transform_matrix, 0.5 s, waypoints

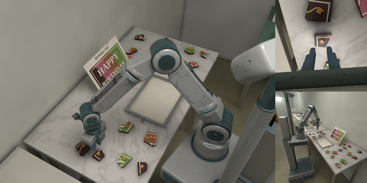R 439 321 95, 0 0 -100, 17 -99 0, 25. Base. Camera -106 705 1124, 43 -53 -73, -78 -63 0
matrix: 0.985 0.171 0.002 0.439 0.171 -0.985 0.002 0.321 0.002 -0.002 -1.000 0.095; gripper: 0.025
base: 0.000 0.000 0.000

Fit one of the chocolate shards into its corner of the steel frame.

matrix: 0.912 -0.410 0.001 0.440 -0.410 -0.912 0.000 0.320 0.001 0.000 -1.000 0.063
